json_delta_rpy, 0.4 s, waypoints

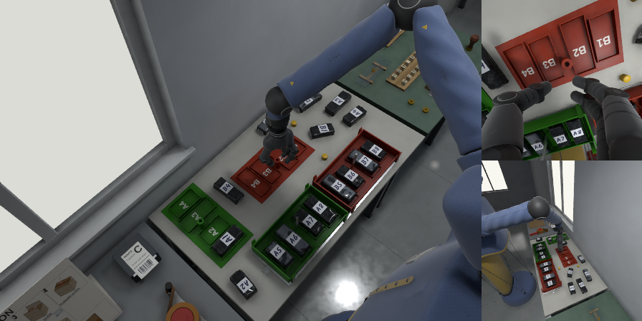R 732 -153 118, -1 -3 -100, -31 -95 4, 36, tips 0 -30 177, 15 28 178, -15 28 178. Base. Camera 153 425 1402, 44 -31 -84, -64 -76 -6

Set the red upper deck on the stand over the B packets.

{"arm": {"position": {"x": 39.3, "y": -23.1, "z": -27.6}, "rotation": {"roll": 1.4, "pitch": -0.7, "yaw": 24.7}, "grip": 0.24, "thumb": {"thumb_x": 0.0, "thumb_y": 0.0, "thumb_z": 0.1}, "index": {"index_x": 0.0, "index_y": -0.4, "index_z": 0.0}, "middle": {"middle_x": 0.0, "middle_y": -0.2, "middle_z": 0.0}}}
